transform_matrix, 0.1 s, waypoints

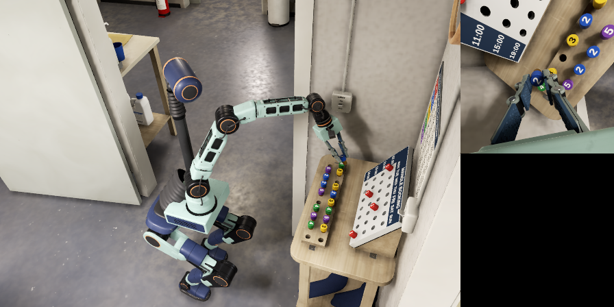R 605 265 913, 44 1 -90, -63 -71 -32, 24. Base. Camera 748 -1003 2115, -34 65 -68, 92 38 -10
matrix: 0.640 -0.629 0.440 0.605 -0.704 -0.710 0.010 0.265 0.306 -0.317 -0.898 0.913; gripper: 0.024
base: 0.000 0.000 0.000

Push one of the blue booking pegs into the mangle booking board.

matrix: 0.516 -0.510 0.688 0.657 -0.710 -0.704 0.010 0.230 0.480 -0.493 -0.726 0.921; gripper: 0.000
